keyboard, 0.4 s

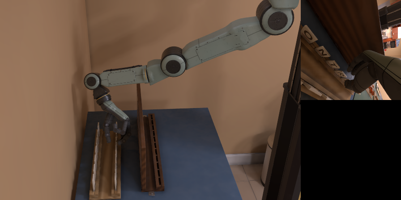R -150 948 1295, -16 83 -53, 98 17 -2, 26, tips 20 33 149, 31 79 150, 8 79 149, -13 49 80. Camera 1060, 0 50 86, 100 0 0

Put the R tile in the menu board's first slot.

> d5 f5 s2 i2 e1 l1
